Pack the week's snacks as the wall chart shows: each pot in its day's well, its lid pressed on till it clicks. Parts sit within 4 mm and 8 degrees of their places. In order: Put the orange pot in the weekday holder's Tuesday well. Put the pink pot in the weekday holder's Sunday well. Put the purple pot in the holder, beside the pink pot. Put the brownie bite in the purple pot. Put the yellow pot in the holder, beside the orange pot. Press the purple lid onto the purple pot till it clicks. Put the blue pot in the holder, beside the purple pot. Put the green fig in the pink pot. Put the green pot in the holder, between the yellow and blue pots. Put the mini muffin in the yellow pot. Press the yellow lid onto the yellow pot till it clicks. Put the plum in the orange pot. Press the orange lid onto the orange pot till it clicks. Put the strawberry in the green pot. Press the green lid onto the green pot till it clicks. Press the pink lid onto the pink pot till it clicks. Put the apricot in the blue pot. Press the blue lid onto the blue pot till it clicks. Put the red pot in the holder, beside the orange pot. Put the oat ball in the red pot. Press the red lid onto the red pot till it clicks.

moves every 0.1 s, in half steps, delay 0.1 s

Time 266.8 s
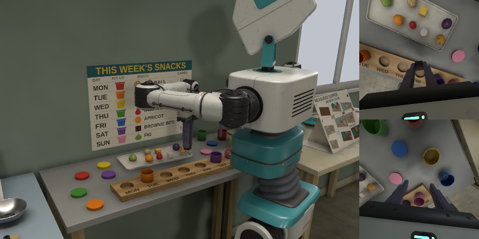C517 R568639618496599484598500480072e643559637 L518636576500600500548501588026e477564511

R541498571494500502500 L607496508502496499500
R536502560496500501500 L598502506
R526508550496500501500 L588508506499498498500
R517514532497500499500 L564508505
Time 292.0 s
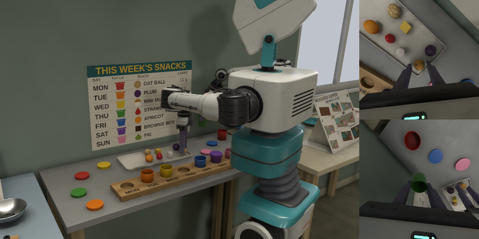C517 R535630661466594507480500402052e631556639 L510654606500600500520500598050e498572534

L500504500
L501500502500500500479
hold
hold
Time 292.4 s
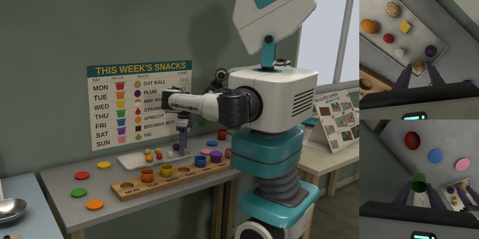C517 R535630661466594507480500402052e631556639 L510656607500600500520500598050e498573534

hold
hold
hold
L499498498
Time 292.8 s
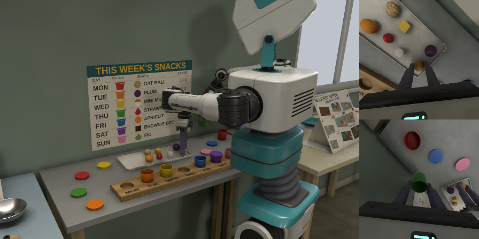C517 R535630661466594507480500402052e631556639 L511656607500600500520500598033e498573534

L499488498
L498472494
L495450479500500500496
L487434458
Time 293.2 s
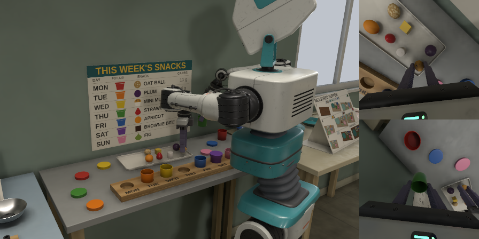C517 R535630661466594507480500402052e631556639 L510653606500600500520500598031e497571533

L479438432
L473454410
L471468399
L470478398
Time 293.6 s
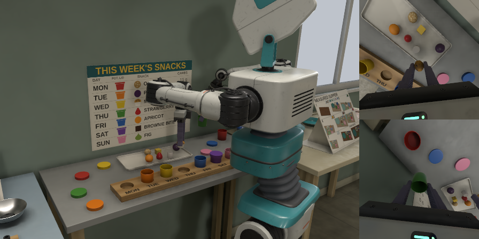C517 R535630661466594507480500402052e631556639 L506640592499600501520499598031e483563521

L469484396
L469488393e455484408
L469490393e462482405
L467494394
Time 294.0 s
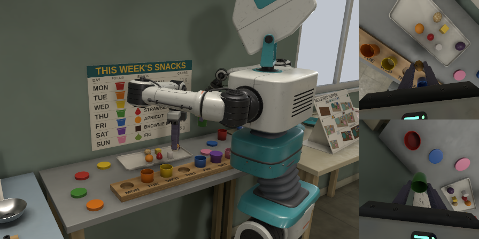C517 R535630661466594507480500402052e631556639 L500636569500600501520499598030e471559500

L469502400
L474506411
L481508436
L489506462
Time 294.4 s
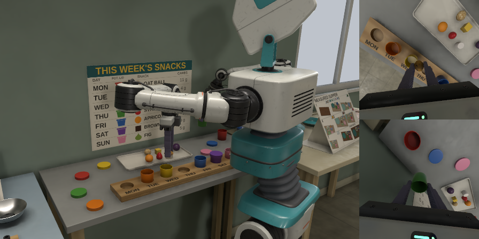C517 R535630661466594507480500402052e631556639 L494635548500600501520499598030e466558478

L495504482
hold
hold
hold
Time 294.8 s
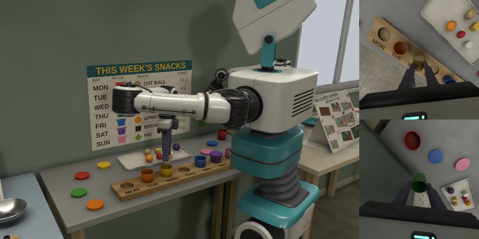C517 R535630661466594507480500402052e631556639 L493636542500600500520500598030e466559473

L498508501
L498518501
L500528500
L500536500
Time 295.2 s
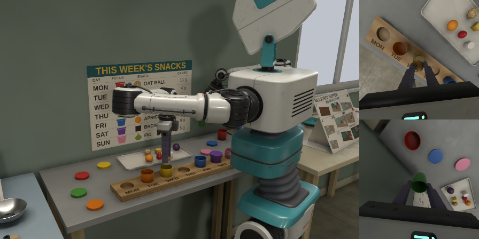C517 R535630661466594507480500402052e631556639 L492639542500600500520500598030e466559473

L500532500
L500520500500500500519
L500510500
hold
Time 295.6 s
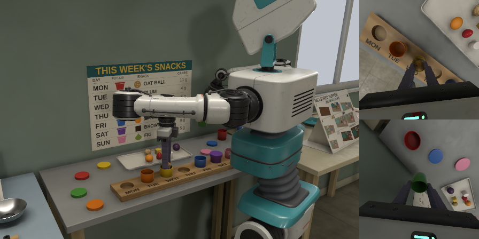C517 R535630661466594507480500402052e631556639 L492645542500600500520500598030e466563474

hold
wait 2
R499500498 L500498500
R498498489 L497494499
R495498475 L494488502
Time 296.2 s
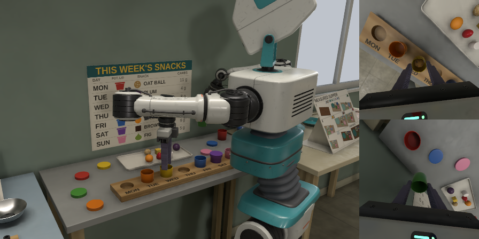C517 R535630661466594507480500402052e631556639 L492645542500600500520500598049e466563474

R488498453 L483482507
R480498431 L470482513500502500526
R476496415 L455490518501502502500
R475496406 L442500525502504503500
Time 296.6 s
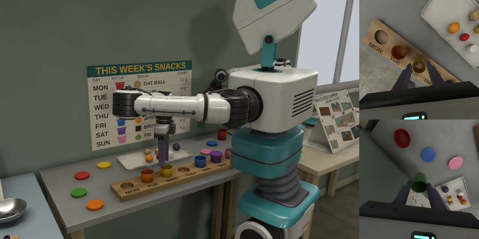C517 R533630651466594507480500402052e630555639 L488642544500600500520500598049e466561473

R476496403e471486500 L434504527502506506500e501494512
R475496401e464486500 L431506530502506506500
R475496401e456484499 L431504530503508508500
R473498402 L430506528503508508500
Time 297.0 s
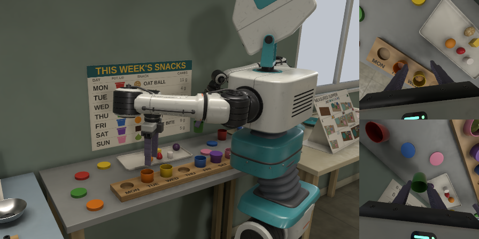C517 R528629630466594507480500402052e624553639 L474642550497600501524500597075e466561476

R473496402 L428506529503508508500
R475496401 L429506531504508509500
R476496403 L431506530504510509500
R474496404 L430506528504510509500
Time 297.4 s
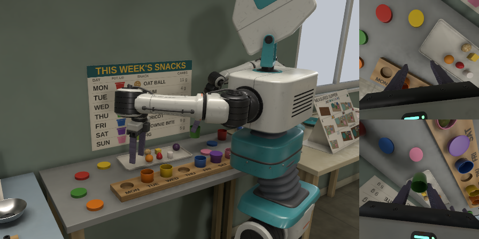C517 R522628608466594507480500402052e610550637 L458643556492600503530500595075e466562480

R475496401e421484476 L428506529504508509500
R475498401e419484470 L429506531504508509500
R474502404e418492464 L431506530504508509500
R474510404e416504458 L431508530504508509500
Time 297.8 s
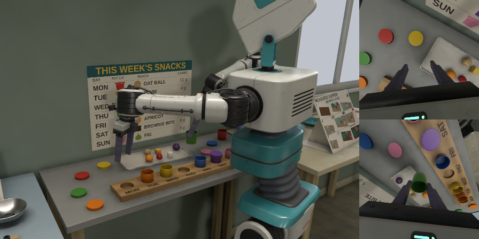C517 R517628586466594507480500402052e593547632 L443645562486599506537500593075e467563486

R475522406e417510452 L432510529503508508500
R476534410 L437514528504508507500
R479542422 L448514523504506507500
R485544438 L459512518502504506500
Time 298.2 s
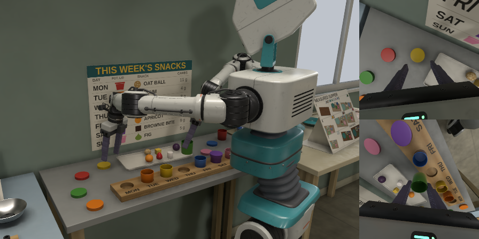C517 R512632565466594507480500402052e575549621 L428647568482598509543500590075e469567494

R491534458 L472508512
R493522476 L484504508502502503500
R498510489 L493500504
L497500499
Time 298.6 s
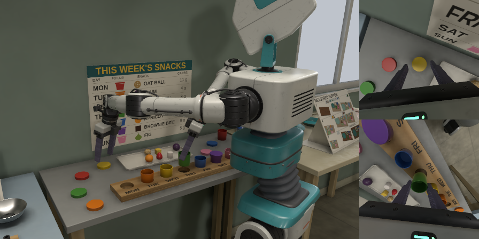C517 R509640555466594507480500402052e566554614 L421649571479597511545500589075e471569499

R500500500
hold
R500502500
R500508500 L500504500
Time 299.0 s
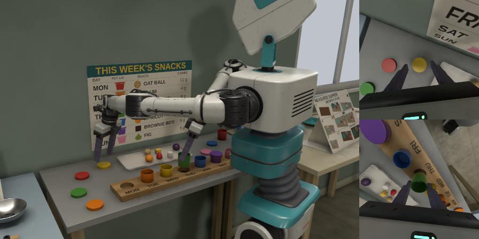C517 R509640555466594507480500402052e566555614 L421649571479597511545500589075e471569499

R500514500 L498512501
R500522500 L498522501
R500528500 L500530500
R500528500 L500534500
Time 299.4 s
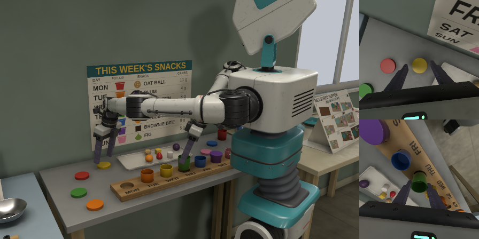C517 R509644555466594507480500402052e565557613 L420653571479597511545500589075e471571499

R500522500 L500532500
R500516500 L500524500
R502514499 L499514498
R500508500 L500506500
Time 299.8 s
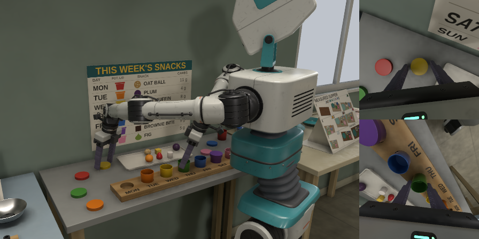C517 R509649555466594507480500402052e565560613 L420659571479597511545500589075e472574501

hold
hold
R500500500500500500520 L500500500500500500476
hold
hold
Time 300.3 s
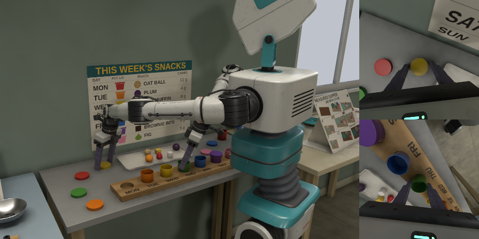C517 R509650555466594507480500402052e565561613 L420659571479597511545500589075e472575501

hold
hold
hold
R500498500 L500498500
R500490500e501484502 L502488499500500500490
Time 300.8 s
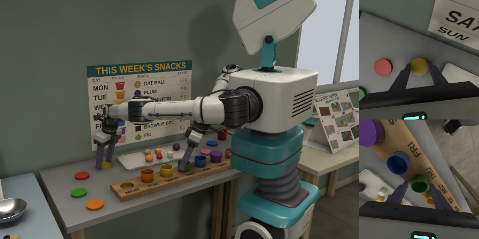C517 R509650555466594507480500402072e565561613 L420659571479597511545500589058e472575501

R501476502500500500481 L503474498
R501454504 L514452493499500498500
R498440516501498502500 L530436487498500497500
R495452547502494503500 L555438478497500495500
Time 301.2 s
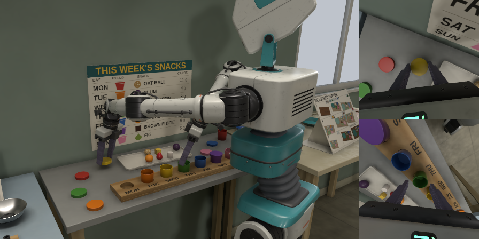C517 R509642556465594507480500402072e566556614 L423651570479597511545500589058e471571498

R492474578501492504500 L576450470496500491500
R490496593501490504500 L589464464495500489500
R487506595502488506500 L596476460494500487500
R489510594500488507500 L597484459494500487500
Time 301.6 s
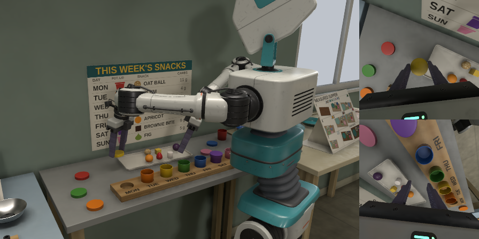C517 R507638573462592505487500401053e577553623 L440641563484598508545500589058e467563487

R490512596500488507500e566506537 L599486460493500486500
R490512596502488506500e558504529 L600486462491500487500e498484475
R490510596502490506500e553508525 L599488460492500488500e500484476
R490512596502490506500 L600492459494500487500e499488481
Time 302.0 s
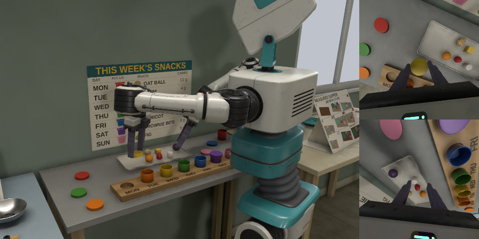C517 R504640594457590502497500400053e591554632 L462638555492600504545500589058e466560478

R489514594501490504500 L599496460494498487500e498498479
R489514584499490506500 L591502463493500490500e498502487
R491516573501492504500 L579508466494500492500
R496514551502494503500 L556510476497500492500
